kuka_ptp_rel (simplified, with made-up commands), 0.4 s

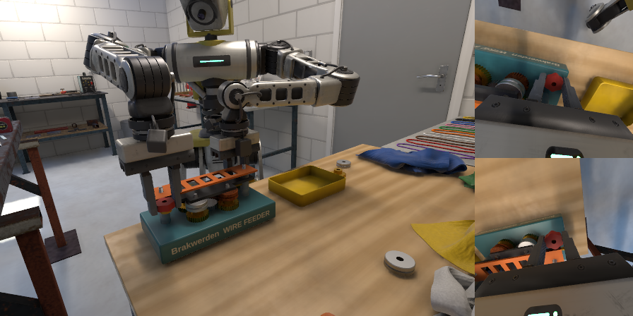R joints 94 4 -112 42 -71 79 4, 591 -78 109, 0 0 -100, 51 -86 0, 32. L joints 72 25 -84 102 74 -92 107, 404 54 60, 0 0 -100, -51 86 0, 32. Torso joints 395. Base. Camera 1008 39 327, -95 3 -32, 5 100 -5

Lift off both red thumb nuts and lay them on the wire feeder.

R: PTP_REL {A1 -4.81, A2 -1.26, A3 -0.91, A4 -2.80, A5 -1.39, A6 -3.59, A7 -0.62}
R: GRIP(1.5)
L: GRIP(0.0)
